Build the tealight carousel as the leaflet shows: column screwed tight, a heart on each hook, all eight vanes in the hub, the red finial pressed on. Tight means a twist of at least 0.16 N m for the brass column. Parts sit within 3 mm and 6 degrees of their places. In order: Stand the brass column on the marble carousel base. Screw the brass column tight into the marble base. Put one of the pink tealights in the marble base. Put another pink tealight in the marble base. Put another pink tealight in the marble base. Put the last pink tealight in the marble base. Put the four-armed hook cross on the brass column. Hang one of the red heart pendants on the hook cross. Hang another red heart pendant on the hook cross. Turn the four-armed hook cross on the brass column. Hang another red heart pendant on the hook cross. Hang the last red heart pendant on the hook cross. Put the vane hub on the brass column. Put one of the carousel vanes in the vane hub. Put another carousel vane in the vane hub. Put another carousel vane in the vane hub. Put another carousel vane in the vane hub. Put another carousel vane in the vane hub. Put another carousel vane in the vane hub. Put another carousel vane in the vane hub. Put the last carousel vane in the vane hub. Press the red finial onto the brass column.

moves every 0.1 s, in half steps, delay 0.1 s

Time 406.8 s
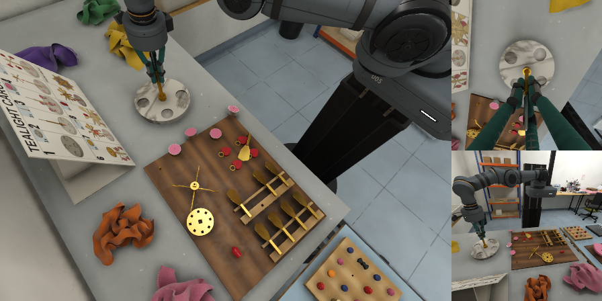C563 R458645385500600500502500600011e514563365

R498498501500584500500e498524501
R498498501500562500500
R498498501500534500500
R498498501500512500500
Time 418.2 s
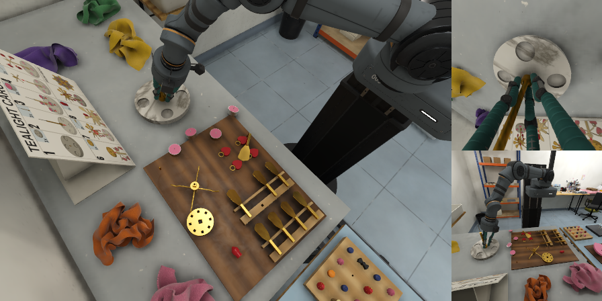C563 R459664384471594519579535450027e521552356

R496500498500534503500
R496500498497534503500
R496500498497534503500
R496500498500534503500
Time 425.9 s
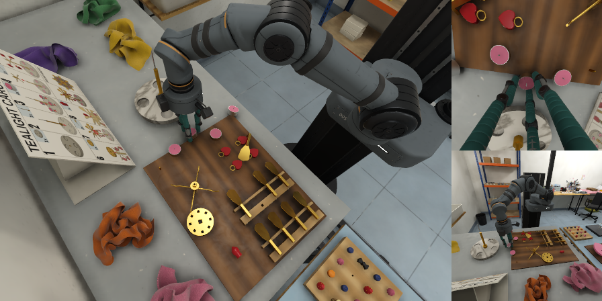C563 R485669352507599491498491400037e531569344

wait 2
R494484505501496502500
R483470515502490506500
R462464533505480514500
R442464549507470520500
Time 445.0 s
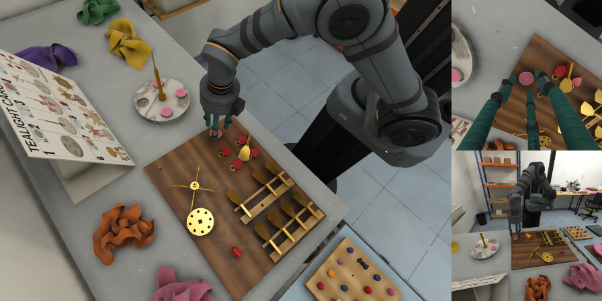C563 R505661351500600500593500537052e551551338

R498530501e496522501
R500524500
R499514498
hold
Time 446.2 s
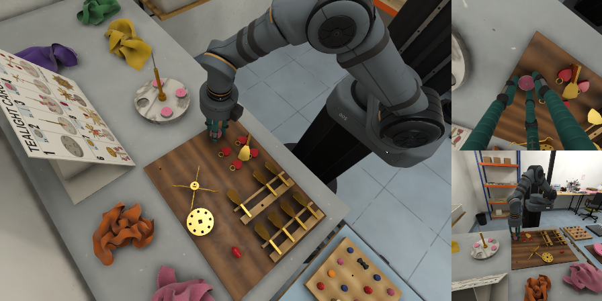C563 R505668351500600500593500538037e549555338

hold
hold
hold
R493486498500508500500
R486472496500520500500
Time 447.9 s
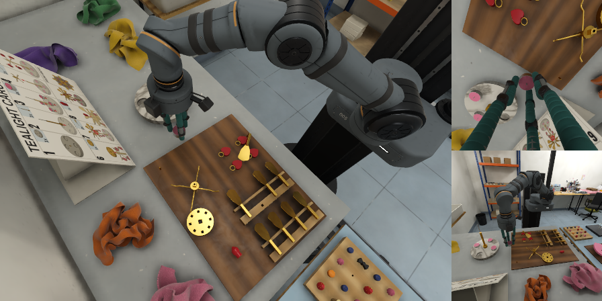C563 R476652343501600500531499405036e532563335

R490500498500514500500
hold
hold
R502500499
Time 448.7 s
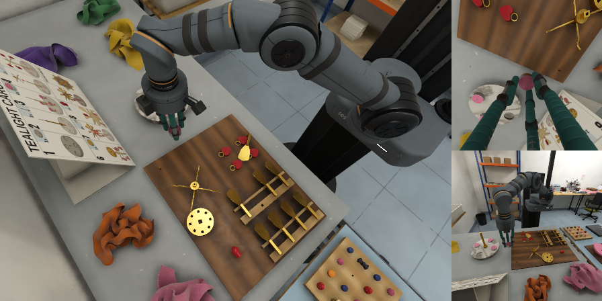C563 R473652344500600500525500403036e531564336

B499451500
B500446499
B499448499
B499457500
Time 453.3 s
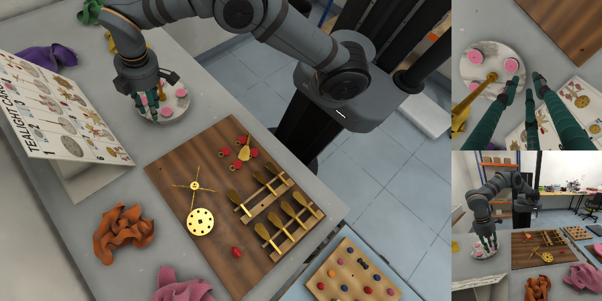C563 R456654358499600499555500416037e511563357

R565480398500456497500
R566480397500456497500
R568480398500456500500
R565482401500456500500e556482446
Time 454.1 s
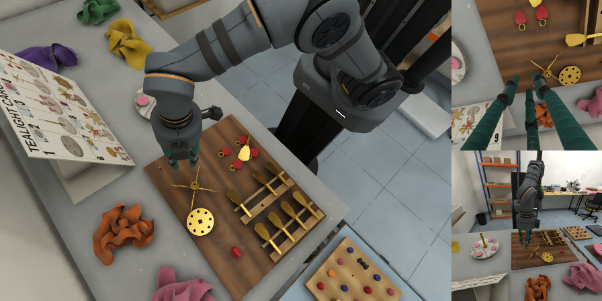C563 R484647314499600499595500468037e537550332

R535512446499478498500
R519522470499486498500
R508526488
R502516496
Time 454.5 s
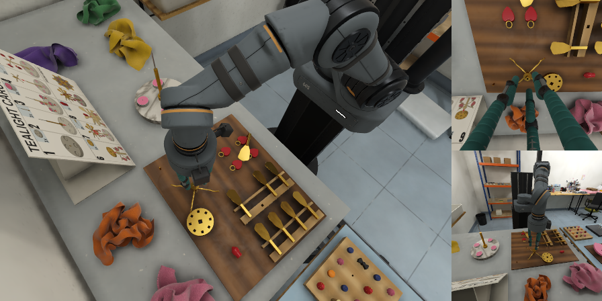C563 R491651303500600500599500483037e541552325

R500506500498500501500
hold
hold
hold
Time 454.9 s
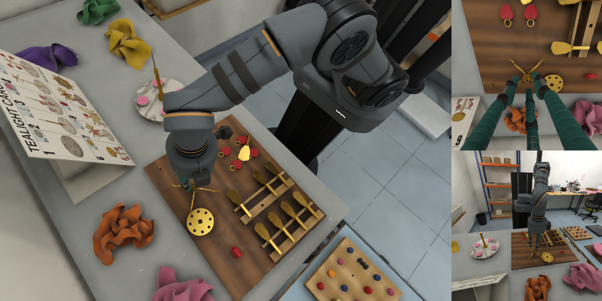C563 R491652303499600499599500483037e541552325

hold
R499510498
R497524497
R497530497
R499528498
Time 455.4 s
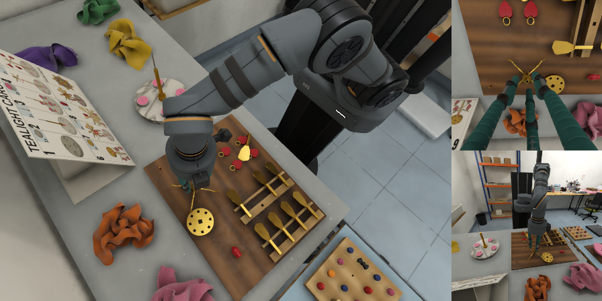C563 R491656303500600499599500483037e540554324

R500524500500500500500
R500520500
hold
R500502500
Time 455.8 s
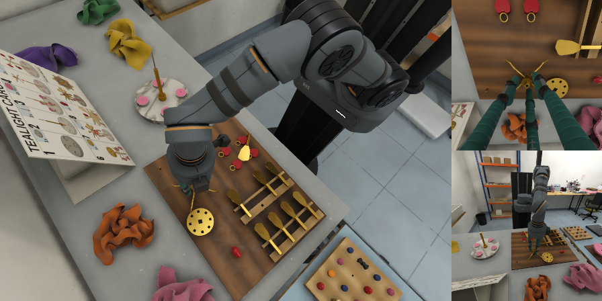C563 R491660303500600499599500483037e538556323

hold
R500500500500500500477
hold
hold
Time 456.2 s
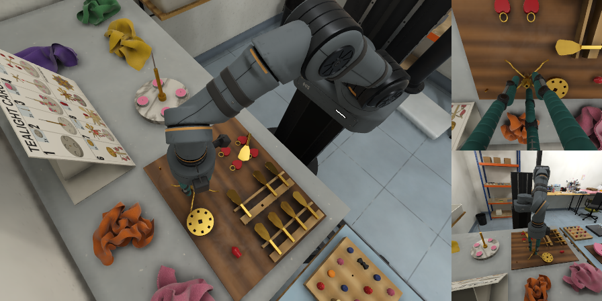C563 R491660303500600499599500483033e538556323

hold
hold
hold
hold
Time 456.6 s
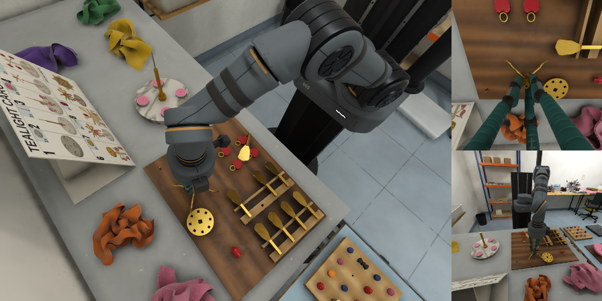C563 R491660303500600499599500483022e538556323

hold
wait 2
R500482500
R500462503
R495456512500502500500
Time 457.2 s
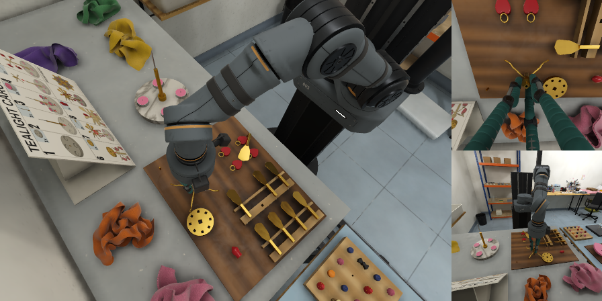C563 R491658303500600499599500483022e539555324

R490458528
R478456557502506499500e495484531
R469452580502510499500
R464446593500512500500
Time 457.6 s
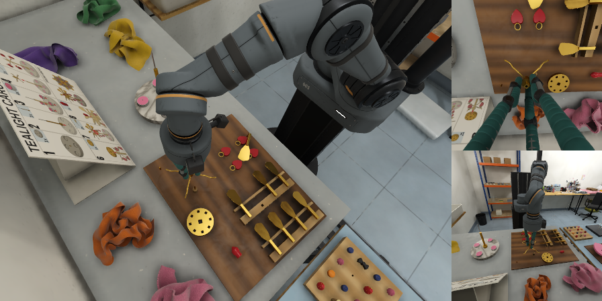C563 R487647312500600499598500480022e540550328

R461444598500512500500
R462444600500512497500
R461446598502512499500
R460446597502510499500
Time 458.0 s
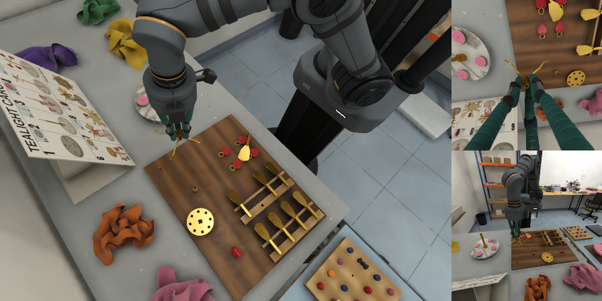C563 R477633336500600499595500470022e535544343

R460444599502510499500
R461444601500512500500
R461444598500512500500
R461444598502512499500
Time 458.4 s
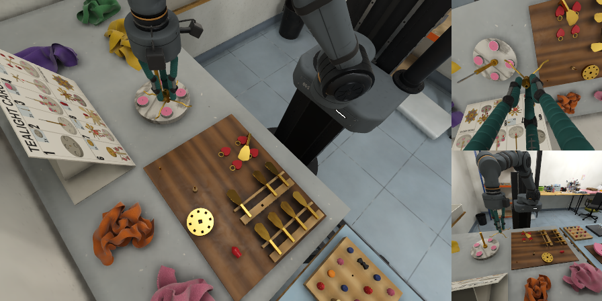C563 R470622356500600499593500463022e530541352

R461446598502512499500
R464452590500510500500
R469458577500508500500
R475472559500508500500
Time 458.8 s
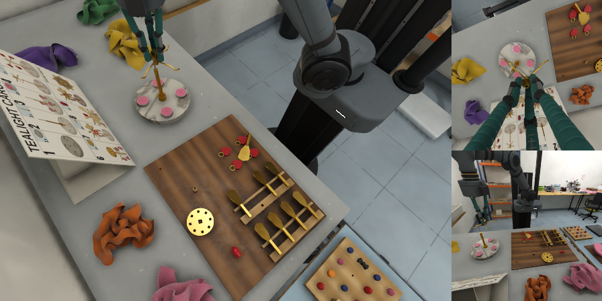C563 R462610376500600500589500455022e521541365

R480488544e477516528
R489508523501502502500e488512511
R495520507e497506500
R498516501e500502497
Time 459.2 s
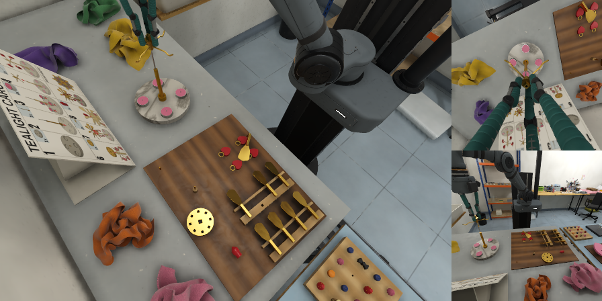C563 R458609385500600500588500452022e516543372

Re499502498
hold
hold
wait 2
R500500500
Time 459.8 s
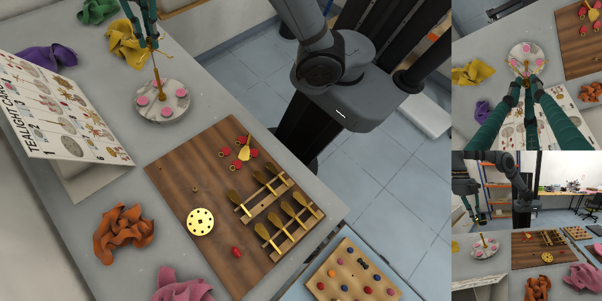C563 R458611385500600500588500452022e516544372

R498502501
R498504501
R498506501
R500508500
R500508500
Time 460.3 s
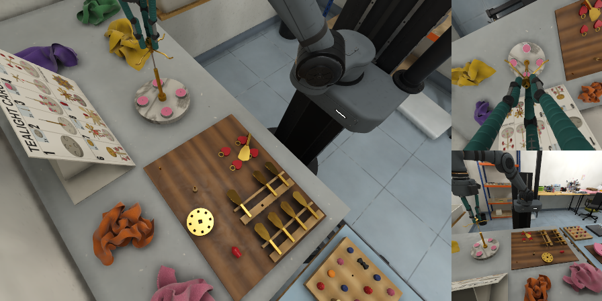C563 R458612385500600500588500452022e516544372

R500508500
R500510500
R500510500
R500508500
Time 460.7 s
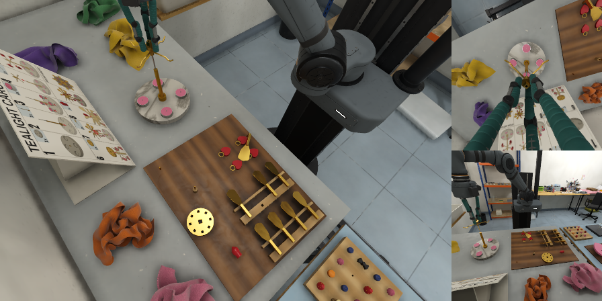C563 R458614385500600500588500452022e516545371

R500508500
hold
hold
hold
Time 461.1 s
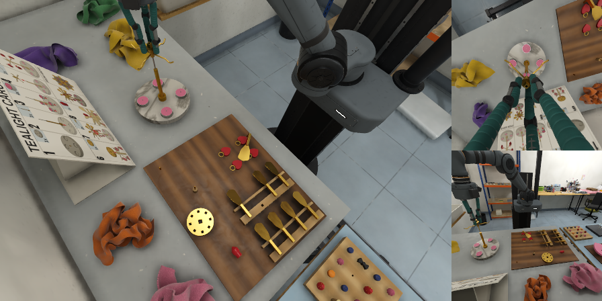C563 R458615385500600500588500452022e516545371

R500516500
R500534500
R500542500
R500540500
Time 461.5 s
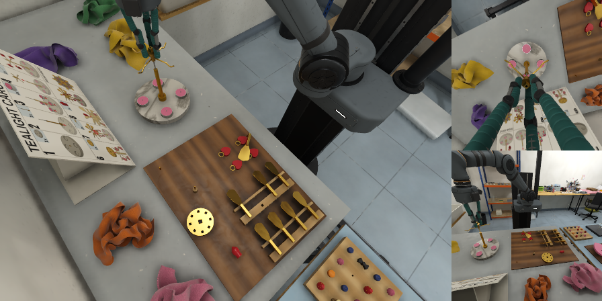C563 R458620385500600500588500452022e516546371

R500536500
R500528500
R500516500
R500506500500500500514
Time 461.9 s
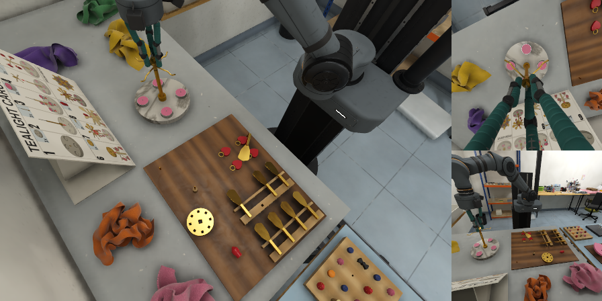C563 R458627385500600500588500452022e516548370

hold
hold
hold
hold
hold
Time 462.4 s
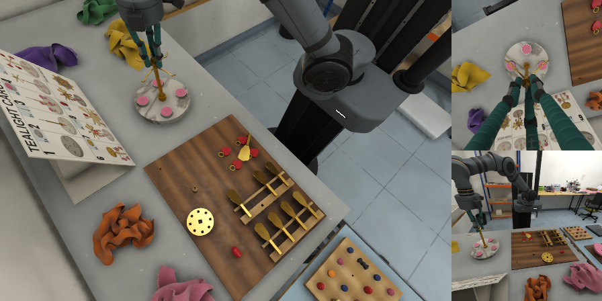C563 R458628385500600500588500452024e516549370

hold
hold
hold
hold
R500484500
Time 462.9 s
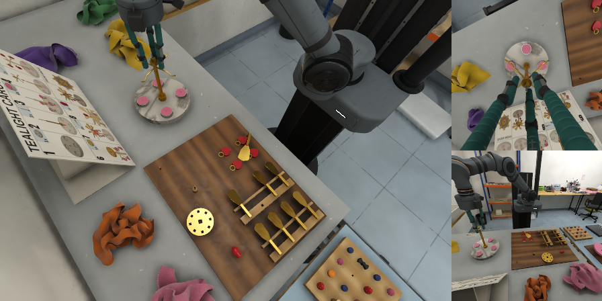C563 R458628385500600500588500452036e516549370

R500468500
R501462502
R501462502
R500470500
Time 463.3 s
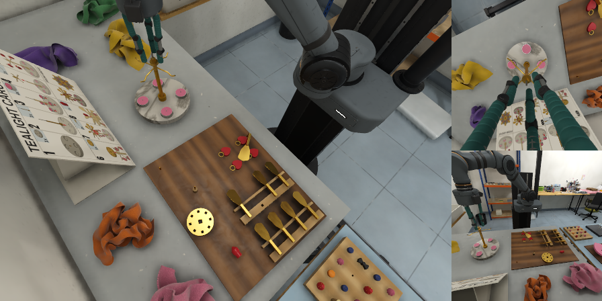C563 R458620385500600500588500452036e516546371

R500480500
R499490498
hold
hold
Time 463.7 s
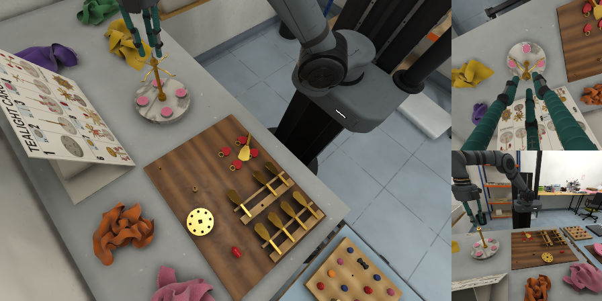C563 R458617385500600500588500452036e516545371

hold
R502500499
R503500497 B500499500
R505500496 B500497500
R506500495 B500496500
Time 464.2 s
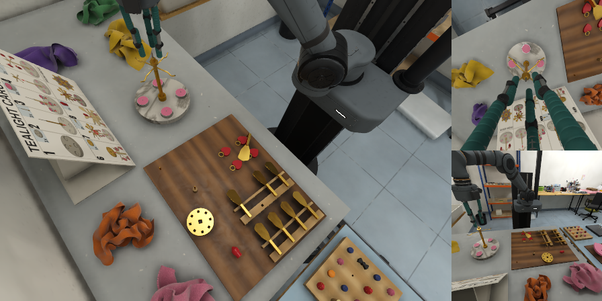C563 R458617384500600500588500452036e516545371

R506500492 B500495500
R509500489 B500493500
R509500486 B500492500
R512500487 B500491500
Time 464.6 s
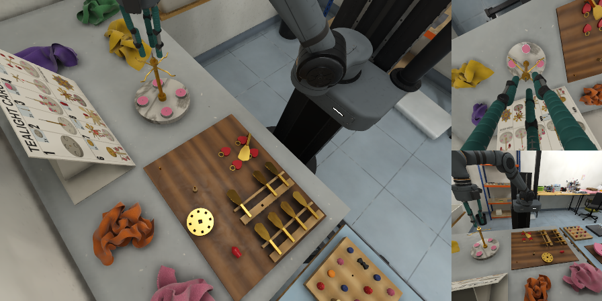C563 R458617384500600500588500452036e516544371

R514500485 B500490500
R514500482 B500490500
R515502481 B500489500
R517500483 B500488501
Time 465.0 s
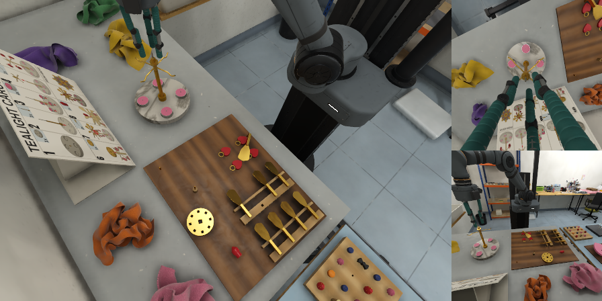C563 R458617384500600500588500452036e517543372

R518500479e517498483 B499486501
R518500479e518500481 B499486500
R520500477 B500486500
R520500477 B500485500
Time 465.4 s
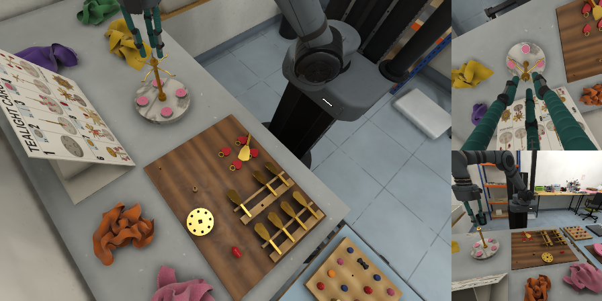C563 R459617384500600500588500452036e517542373

R521500476 B500484500
R521500476 B500484500
R521500476 B500484500
R523500475 B500484500
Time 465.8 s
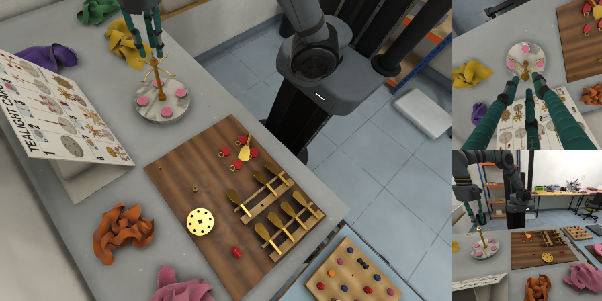C563 R459617384500600500588500452036e518540374

R522500473 B500484501
R523500475 B500483501
R523500475 B499483500
R521500476 B499483500
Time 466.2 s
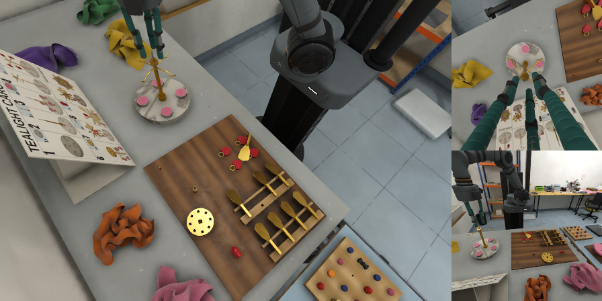C563 R459617383500600500588500453036e518538376

R521500476 B500484500
R522500473 B500484500
R522500473 B500485500
R521498479 B500485500
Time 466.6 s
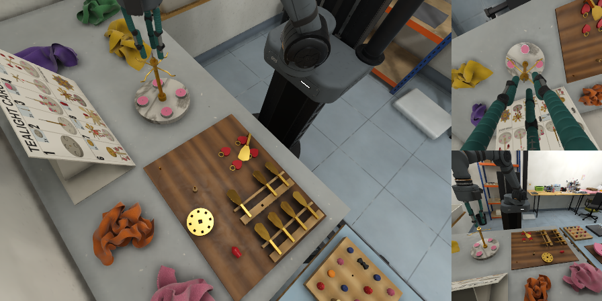C563 R459617383500600500588500452036e518536379

R520500480 B500485500
R517500480 B500486501
R518500479 B499487501
R517500480 B499488500
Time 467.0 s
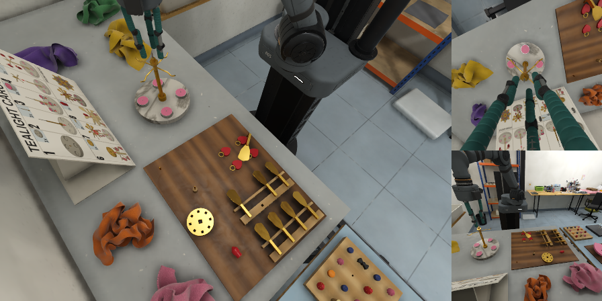C563 R459617383500600500588500453036e518535381

R517500483 B500489500
R512500484 B500489500
R512500484 B500490500
R512500487 B500491500
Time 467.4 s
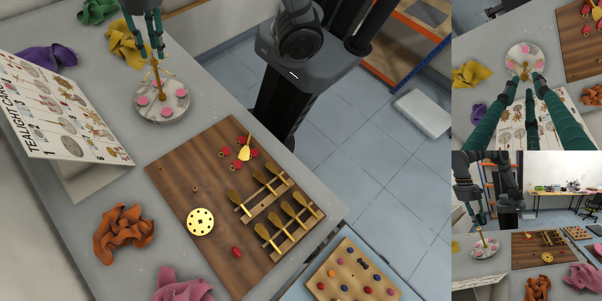C563 R459617383500600500588500453036e519534383

R511500488 B500493500
R509500489 B500494500
R506500492 B500495500
R506500495 B500496500
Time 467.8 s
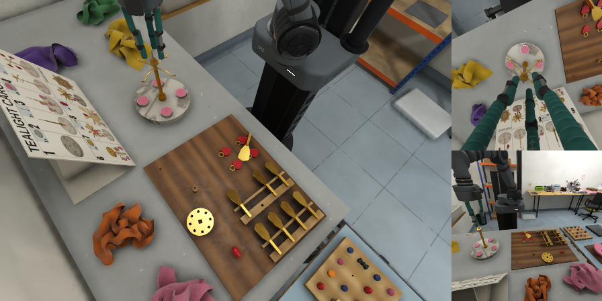C563 R459617383500600500588500453036e518533384

R503500497 B500497500
R503500497
hold
hold
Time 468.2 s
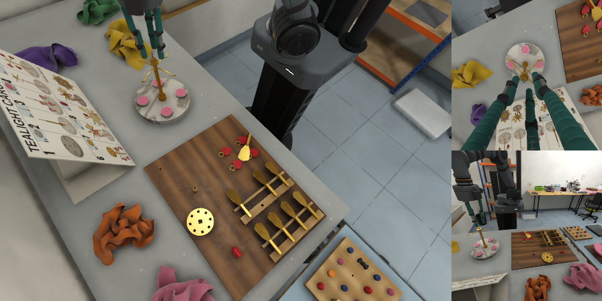C563 R459617383500600500588500453036e518533385

hold
hold
R523500487503482503492
R551502474504460505500
R582508457508438506500
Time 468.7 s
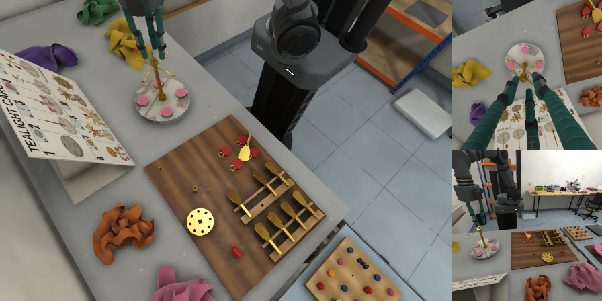C563 R461617382499600501590501457036e521532384

R598518448512422508500
R603528444517414507500
R603538447520412504500
R600548450521412503500
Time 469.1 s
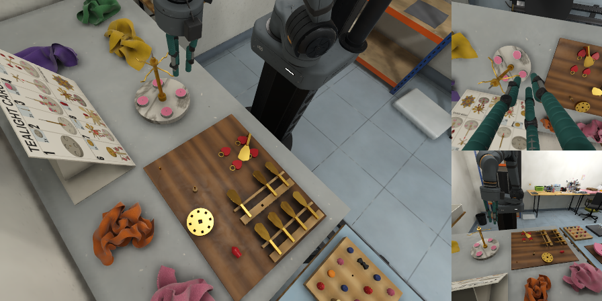C563 R481621371491599506599508512028e542528380

R597556450520416501500
R597560450523416499500
R592560451524418497500
R592562451526416496500
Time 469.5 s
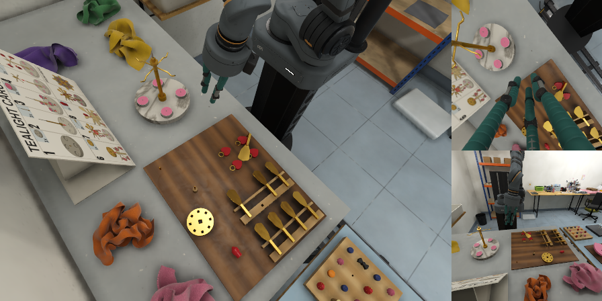C563 R503633360482597514569502572028e557527376

R592560451527418495500e537522451
R591558452527422495500
R586556456526428493500
R567550465523442493500
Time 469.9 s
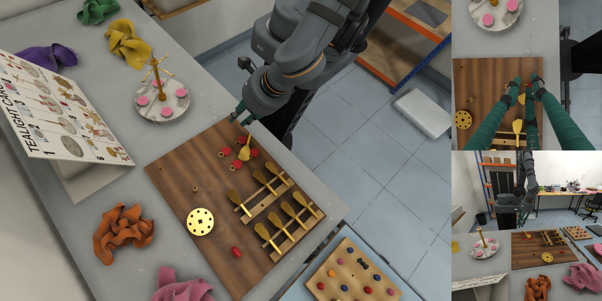C563 R524647349474594521513481597028e565532365

R547546475517456493500
R523538490509474495500
R504530499502490499500
R497518503499498498500
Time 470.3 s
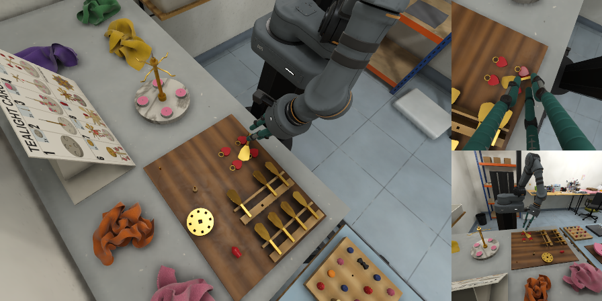C563 R535657343469592525478468592028e570539354

hold
hold
hold
R493510501502500499500
